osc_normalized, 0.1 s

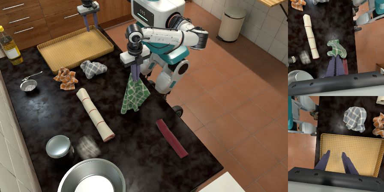R 370 -270 948, 0 0 -100, 100 -10 0, 50. L 468 368 1050, 0 -1 -100, -100 10 0, 4. Base. Camera 936 1050 1897, -39 -51 -77, -80 60 0

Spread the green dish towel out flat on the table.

[0.000, 0.000, 0.000, 0.000, 0.000, 0.000, 0.22, -0.002, -0.046, -0.086, 0.000, 0.000, 0.000, 0.91, 0.000, 0.000, 0.000]
